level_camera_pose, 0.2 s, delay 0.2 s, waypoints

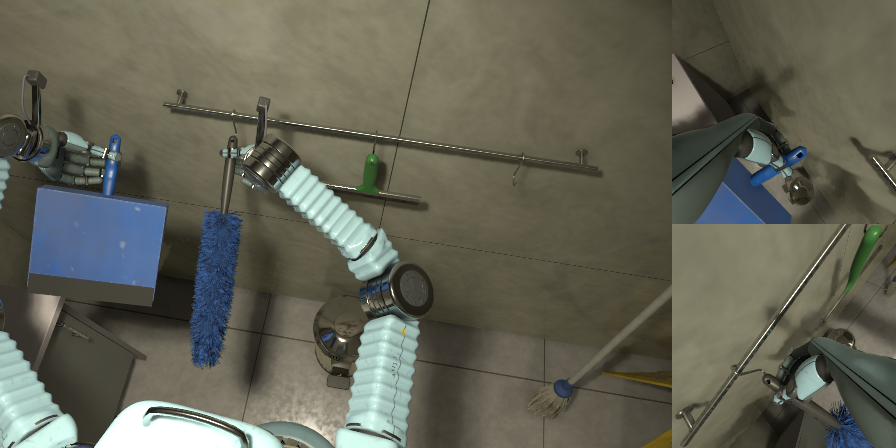R -183 905 555, -90 29 34, 40 86 32, 13, tips 16 74 127, 25 103 127, 7 104 127, -11 104 122, -27 122 106. L -398 876 531, 87 49 7, 48 -80 -35, 15, tips 15 -74 125, 24 -105 127, 7 -107 128, -11 -111 124, -28 -126 106. Camera 2118, 2 91 41, 100 -2 0
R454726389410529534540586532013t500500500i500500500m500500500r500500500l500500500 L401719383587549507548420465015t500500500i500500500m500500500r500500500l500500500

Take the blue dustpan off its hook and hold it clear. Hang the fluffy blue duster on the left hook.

R455729390412523541544572554000t502512496i499492498m500495499r500496499 L401719383587549507548420465000t503489497i499508498m500506498r500506498l499499500
